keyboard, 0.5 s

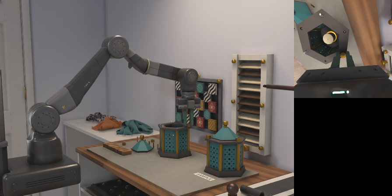R 191 335 1703, 0 100 0, 97 0 25, 19. Base. Camera 1325, 0 12 99, 100 1 0

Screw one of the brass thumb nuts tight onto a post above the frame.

> e57 x19
